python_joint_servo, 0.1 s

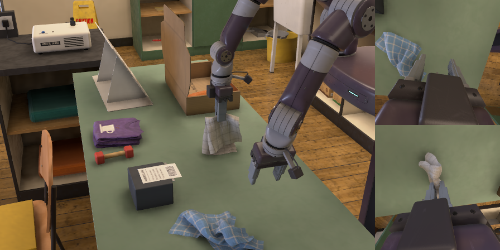R joints -3 37 31 82 0 29 3, 481 -167 126, 0 0 -100, 0 -100 0, 12. L joints 16 46 18 85 33 42 -132, 488 225 141, 0 -37 -93, -100 0 0, 59. Torso joints 812. Base. Camera 924 1137 815, -22 -86 -47, -97 25 -1
right.servo_j([-0.052, 0.646, 0.546, 1.437, -0.006, 0.512, 0.053])
right.gripper.move(0.012)
left.servo_j([0.273, 0.805, 0.311, 1.483, 0.571, 0.732, -2.312])
left.gripper.move(0.059)
torso.move(0.812)
base.move(0.000, 0.000, 0.000)

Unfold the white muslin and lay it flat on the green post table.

right.servo_j([-0.051, 0.646, 0.546, 1.437, -0.005, 0.511, 0.052])
right.gripper.move(0.009)
